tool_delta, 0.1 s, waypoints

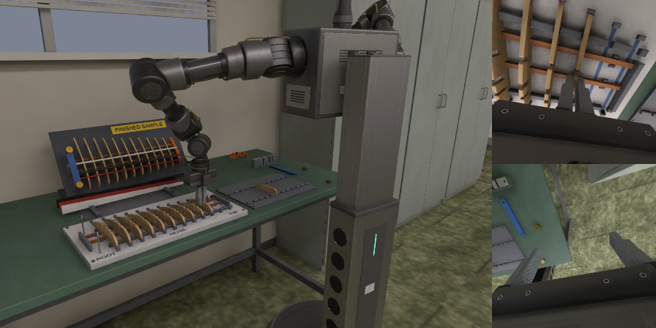R 416 244 1856, 0 100 0, 78 0 63, 110. L -160 515 1212, -1 100 0, 77 1 64, 5. Base. Camera 1383, 0 29 96, 100 0 0

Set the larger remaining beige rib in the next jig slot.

R501500500500500500500 L501500505500500500495 B500500501
